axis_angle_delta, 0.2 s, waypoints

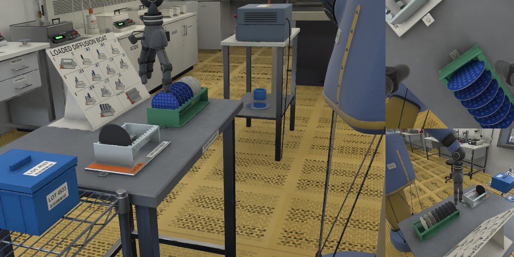R 736 -8 164, 0 0 -100, 48 -88 0, 129, tips 0 -66 176, 15 69 178, -15 103 172. Base. Camera 629 1397 505, 0 -94 -34, -100 1 -4

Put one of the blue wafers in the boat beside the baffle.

position: -1.3 -3.8 -2.4; rotation: 0.00 0.02 1.00 20.5; gripper: 12.9; thumb: 0.0 0.0 0.0; index: 0.0 0.0 0.0; middle: 0.0 0.0 0.0
base: 0.0 0.0 0.0
